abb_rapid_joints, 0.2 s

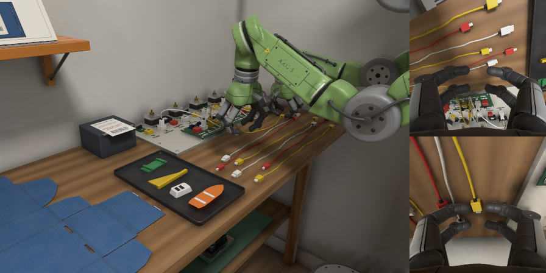R joints -6 -21 73 48 27 -127 47, 481 -235 4, 0 -31 -95, 100 1 0, 22, tips 18 -18 130, 18 20 130, -18 20 131, -18 -20 130. L joints 2 -44 81 83 67 -147 -49, 406 179 88, 11 -11 -99, 34 94 -7, 27, tips 18 22 130, 18 -21 131, -18 -21 131, -18 21 131. Torso joints 649. Base. Camera -28 831 416, 60 -69 -41, -75 -66 1
T_ROB_R: MoveAbsJ [-5.7,-21.0,73.3,48.2,26.9,-127.1,46.9], vmax, fine, tool0;
T_ROB_R: g_MoveTo 22.4;
T_ROB_R: Set_thumb [17.8,-18.4,130.5];
T_ROB_R: Set_index [18.4,20.0,130.1];
T_ROB_R: Set_middle [-18.4,19.9,130.5];
T_ROB_R: Set_ring [-18.4,-20.1,130.3];
T_ROB_L: MoveAbsJ [1.8,-44.4,80.7,82.5,66.7,-147.0,-49.2], vmax, fine, tool0;
T_ROB_L: g_MoveTo 26.7;
T_ROB_L: Set_thumb [18.4,21.7,130.3];
T_ROB_L: Set_index [18.4,-21.1,130.6];
T_ROB_L: Set_middle [-18.4,-21.1,130.6];
T_ROB_L: Set_ring [-18.4,21.0,130.8];
Set_torso [649.1];
Set_base [0.0,0.0,0.0];

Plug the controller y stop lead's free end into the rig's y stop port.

T_ROB_R: MoveAbsJ [-5.7,-21.4,73.0,48.7,26.3,-126.6,46.6], vmax, fine, tool0;
T_ROB_R: g_MoveTo 13.7;
T_ROB_R: Set_thumb [18.3,-14.4,130.5];
T_ROB_R: Set_index [18.4,15.2,130.4];
T_ROB_R: Set_middle [-18.4,15.0,130.5];
T_ROB_R: Set_ring [-18.4,-15.2,130.3];
T_ROB_L: MoveAbsJ [1.8,-44.4,80.8,82.5,66.7,-147.0,-49.1], vmax, fine, tool0;
T_ROB_L: Set_index [18.4,-20.9,130.6];
T_ROB_L: Set_middle [-18.4,-21.3,130.5];
Set_base [-0.1,0.0,0.0];
